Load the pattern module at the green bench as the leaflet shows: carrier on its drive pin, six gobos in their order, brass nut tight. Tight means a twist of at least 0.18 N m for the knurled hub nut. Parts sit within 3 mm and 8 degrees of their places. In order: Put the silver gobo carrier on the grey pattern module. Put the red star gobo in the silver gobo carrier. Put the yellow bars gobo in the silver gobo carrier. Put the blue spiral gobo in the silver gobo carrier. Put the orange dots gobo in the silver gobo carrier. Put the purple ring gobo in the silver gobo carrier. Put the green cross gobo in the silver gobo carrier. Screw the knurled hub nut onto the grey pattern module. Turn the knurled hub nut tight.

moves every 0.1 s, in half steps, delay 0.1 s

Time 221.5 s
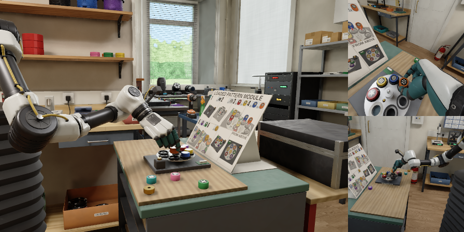C508 R498557461539587530561500421015t515525624i515566625m506545563r490542556l478541551e409532409

hold
hold
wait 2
R499498504
hold
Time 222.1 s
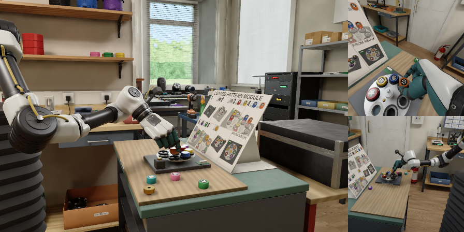C508 R498557461539587530561500421015t515525624i515566625m506545563r490542556l478541551e409532409

hold
hold
R498496501
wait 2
R498506501
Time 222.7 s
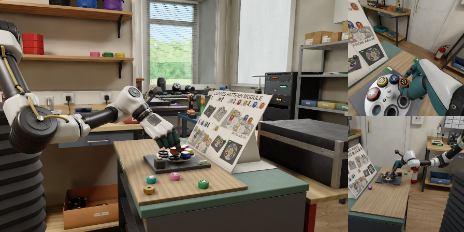C508 R498557461539587530561500421015t515525624i515566625m506545563r490542556l478541551e408532410

R496514501
R496520501t502509498r500501500
R497516503
R499512503
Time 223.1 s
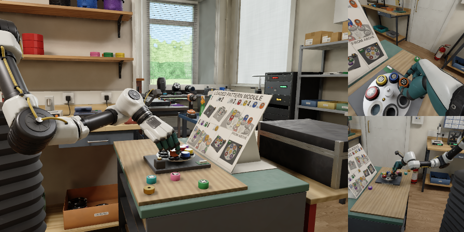C508 R498560461539587530561500421015t515526624i515566625m506545563r490542556l478541551e407533410

R499506503
hold
R499500503
R501498502
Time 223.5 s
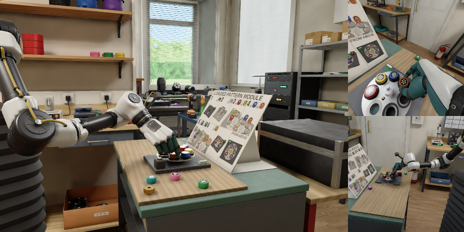C508 R498562461539587530561500421015t516526624i515566625m506545563r490543556l478541551e406534411

R503498501
hold
hold
hold
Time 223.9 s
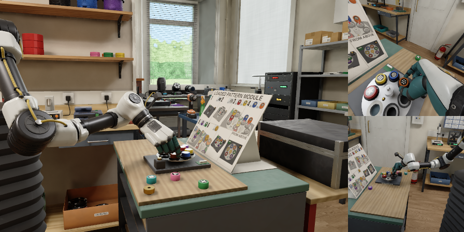C508 R498562461539587530561500421015t516526624i515566625m506545563r490543556l478541551e406534411

Rt500504499i500496499
R497494503t499500500i500499500
R497488503t500498500i500502500
R497478503t500496500i500504500
R499464503
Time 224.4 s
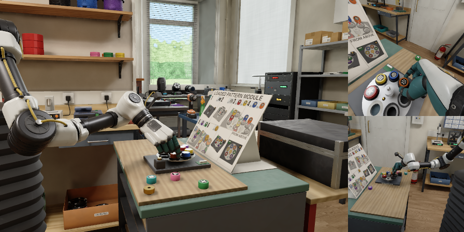C508 R498562461539587530561500421017t515524624i515567625m506545563r490543556l478541551e406534411

R499454511t500499500i500503500m500499502r500499501l500499501
R507458544i500502500m500499505r500498504l501498503
R514472584502500499500i500502500m500498507r500499503l501498505
R517494612m500499507r500499506
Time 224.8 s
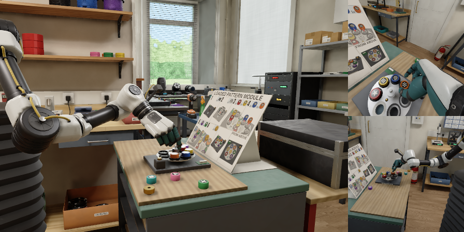C508 R499554464539587530561500421020t515522624i515571625m506544565r490542558l478540552e409534414

R519510623t500499500m500500506r500499505
R519518623499500498500m500500502r500499505l500500502
R519518618m500500502r500500502l500500502
R519516616501500497500r500500502
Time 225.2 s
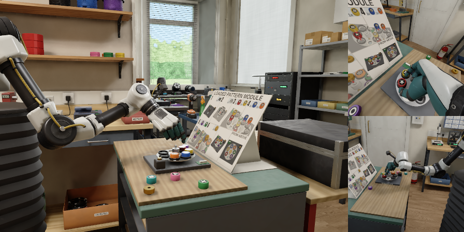C508 R503556487539587531561500421021t515522624i515572625m506543573r490540564l479539556e407541446

R519516616l500500502
R518516614501500497500
R516516609501500497500
R511514583
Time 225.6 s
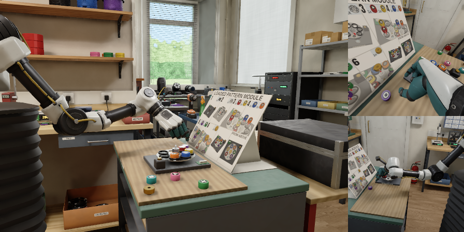C508 R507560511540586531561500421021t515521624i515572625m506543574r490540566l478539559e408535470

R505512553l501500501
R501510523
R498506507
hold
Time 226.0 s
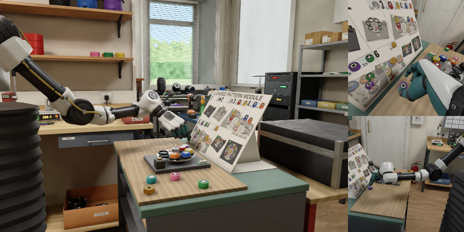C508 R509563523541586531561500421021t515521624i515572625m506543574r490540566l479539560e409529480

R496500499
hold
hold
R497496499
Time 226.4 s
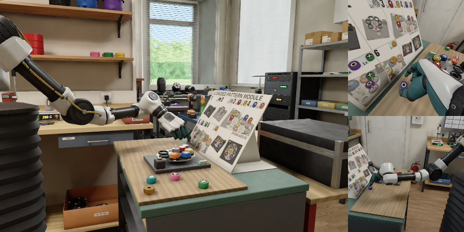C508 R509564523541586531561500421021t515521624i515572625m506543574r490540566l479539560e409529481

hold
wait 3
R497496497
hold
hold
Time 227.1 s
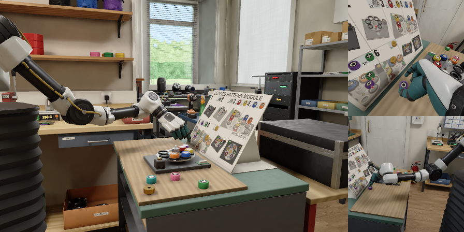C508 R509564523541586532561500421021t515521624i515572625m506543574r490540566l479539560e409529480

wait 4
R496506501
R496516501
R496526501
R496528501t500504500i500495500
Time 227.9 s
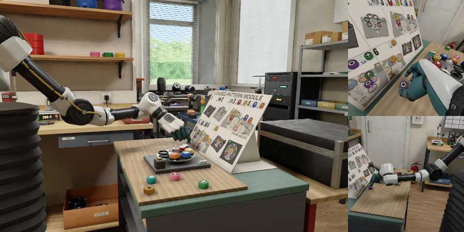C508 R509565523541586531561500421021t515521624i515572625m506543574r490540566l479539560e409530480

R496522499
R497512499i500495500
R497502499t500503501i500495500
Ri500495500
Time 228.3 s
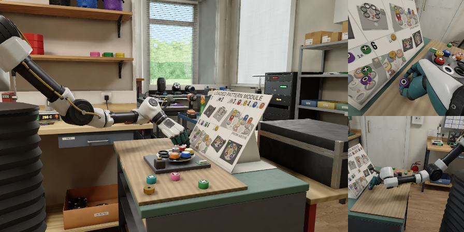C508 R509571523541586532561500421016t515525624i515568625m506543574r490540566l479539560e408530480

Rt499500500i500498500
Rt500505498i501495498m500501499r500500499l500500499
Rt500508498i501492498m500500497r500500497l500500497
Rt501508498m500500497l501500497
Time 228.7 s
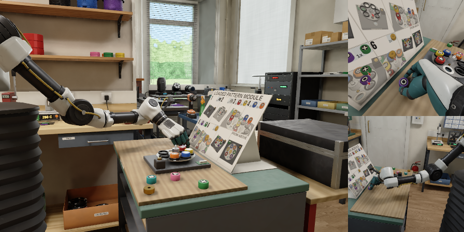C508 R509571523541586531561500421015t515525624i515566626m506543573r490540566l479539560e408530480

Rt501509498i501492498m500500497r500500497
R495488498m500500497r500500497l501501497
R492474490m500500497
R483462468502498499500m500500497r500500497l500500498
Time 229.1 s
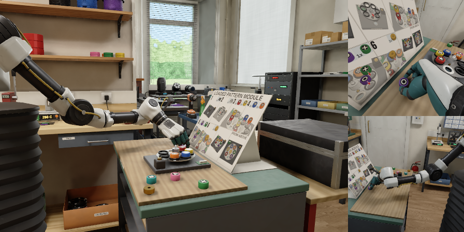C508 R509570523541586532561500421014t515526624i515566625m507544569r490540562l479539556e408530480

R470456438502496499500m500500497r500500497l500500498
R458460413500494500500
R453464400m500500497r500501497l500501498
R451470394500494500500
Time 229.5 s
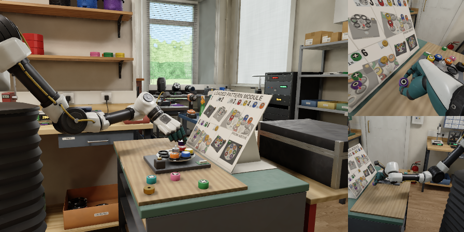C508 R504563513540585533563501422014t515526624i515566625m507543566r490540559l479540553e404538469

R451472392500494500500
R449474393498494501500m500501499r500501499l500501499
R450474397498496501500
R457480411500496500500
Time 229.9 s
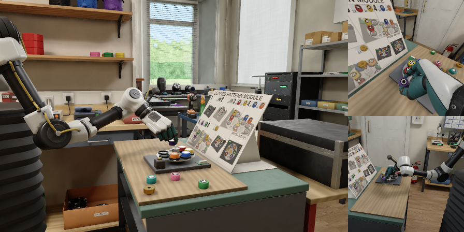C508 R494558491539585535566500425014t515526624i515566625m507544564r490541557l479541552e400545446

R467486435500496500500r499501499
R479496463
R490500484
R497504497
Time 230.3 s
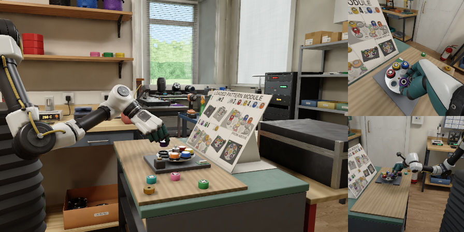C508 R488556477538585536568500427014t515526624i515566625m507544563r490542556l478542551e398543426

hold
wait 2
R498498501
hold
R499500503
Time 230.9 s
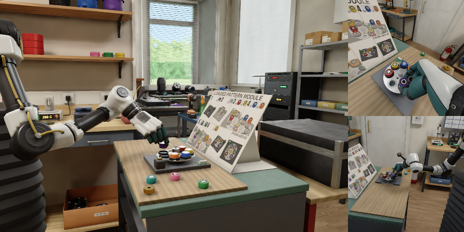C508 R487557477538585535568500426014t515526624i515566625m507544563r490542556l478542551e398543425

hold
hold
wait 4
R499506503
R500516500
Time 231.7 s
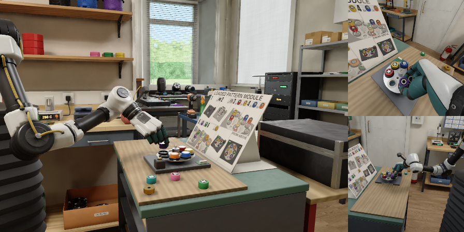C508 R488557477538585535568500426014t515526624i515566625m507544563r490542556l478542551e398543425

R498520501
R498516501
R498510501
R498508501
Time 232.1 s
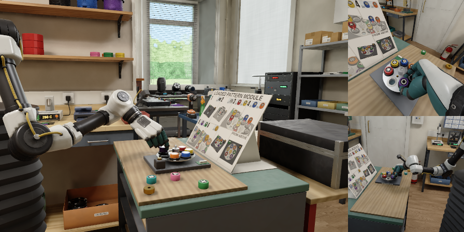C508 R488561477538585535568500426014t515526624i515566625m507544563r490542556l478542551e397544425

hold
hold
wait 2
Rt501506499i500494499r500501500
R499496503t500502500i500498500
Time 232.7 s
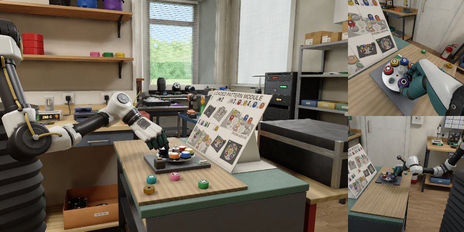C508 R488562477538586535568500426014t515526624i515566625m507544563r490542556l478542551e396544425

R497488503t500499500i500501500r500499500
R497480503t500497500i501503500r500499500
R497468503t500496500i500503500
R498460501
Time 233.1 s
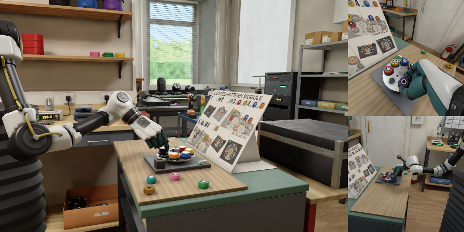C508 R487561477538585535568500426017t515524624i515568626m507544563r490542556l478542551e396544425

R500444500t500499500i500503500m500499504r500499502l500499502
R500438500m500499507r500499506l501497503
R500458500i500502500m500499507l501498505
R498488501m500500506l500499503
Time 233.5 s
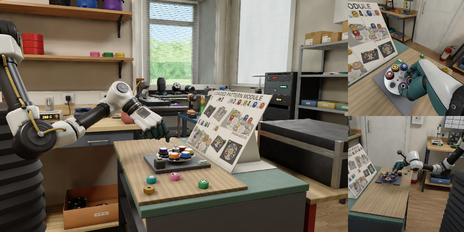C508 R488551477538585535568500426020t515522624i515571626m507543567r490541559l478540553e401542425

R498504501m500500504r500500502l500500502
Rt500499500r500500502l500500502
Rm500500502r500500502
Rr500500502l501500502
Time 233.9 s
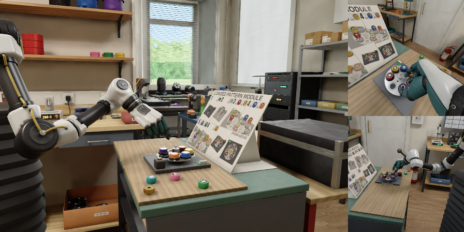C508 R488550477538585535568500426021t515522624i515572626m507543573r490540563l478539557e401542425

Rr500500502
Rl500500502 B501500496
B504501486
Rl500500501 B508503471
B513504456
